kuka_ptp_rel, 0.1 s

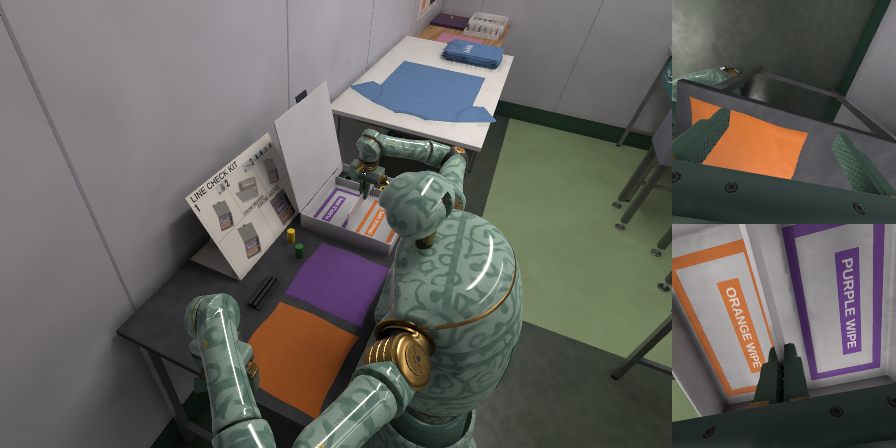R joints 140 94 -113 123 -131 125 -101, 389 -443 905, 1 -1 -100, 100 -6 1, 3. L joints 143 72 -112 120 147 -119 -3, 437 342 957, -2 1 -100, 100 0 -2, 110. Torso joints 188. Base. Camera 124 668 1765, 23 -71 -66, -93 -36 6

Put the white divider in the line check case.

R: PTP_REL {A1 -0.43, A2 -0.13, A3 -0.54, A4 -0.32, A5 0.64, A6 -1.49, A7 0.66}
R: GRIP(0.0)
